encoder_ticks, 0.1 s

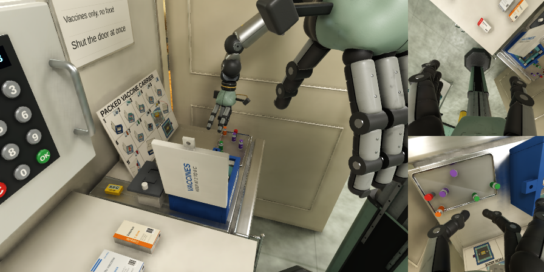R joints 76 110 -114 108 -46 3 40, 246 -568 132, 13 14 -98, 69 70 19, 23, tips 0 -21 145, 23 102 129, 0 20 147, -23 102 129. L joints 133 23 -96 114 -84 40 -89, 406 61 526, 0 0 -100, 0 -100 0, 126, tips 0 76 145, 23 -74 147, 0 -74 147, -23 -74 147. Torso joints 935. Base. Camera 595 230 665, -26 -78 -57, -95 31 1
2916,3295,751,3272,1523,2077,2498,23,0,-21,145,23,102,129,0,20,147,-23,102,129,3560,2312,955,3349,1097,2508,1040,126,0,76,145,23,-74,147,0,-74,147,-23,-74,147,935,0,0,2048

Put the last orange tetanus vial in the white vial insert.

2912,3323,742,3208,1534,2099,2561,23,0,-21,145,23,102,129,0,20,147,-23,102,130,3561,2311,955,3347,1096,2509,1038,126,0,76,145,23,-74,147,0,-74,147,-23,-74,147,934,0,0,2048
